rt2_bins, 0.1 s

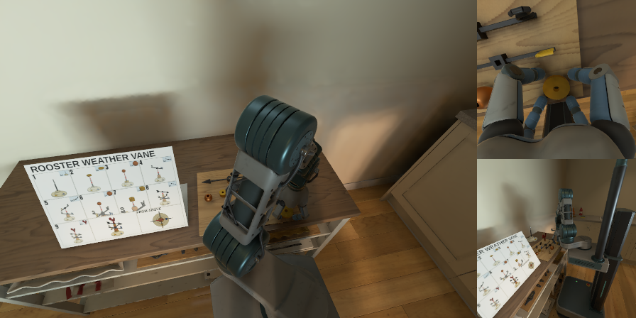R 337 -114 28, 0 0 -100, -87 -49 0, 64, tips 0 -41 158, 41 0 157, 0 41 157, -41 0 157. Base. Head -13 48. Camera 16 146 723, 65 -15 -75, -23 -97 0

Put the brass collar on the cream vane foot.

0 128 128 127 128 128 128 154 128 128 128 128 128 128 128 128 128 128 128 128 128 128 128 128 128
